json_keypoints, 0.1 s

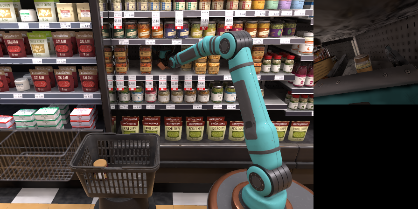R 544 -920 1013, 54 -81 23, -83 -56 -4, 100. Camera 523 729 1328, 2 -90 -43, -100 -2 -1
{"arm": {"points": [480.1, -822.9, 986.2, 594.3, -887.1, 1015.4, 494.5, -953.9, 1011.2]}}

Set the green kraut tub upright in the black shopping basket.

{"arm": {"points": [487.4, -843.5, 985.3, 601.2, -909.2, 1012.4, 500.9, -975.2, 1007.6]}}
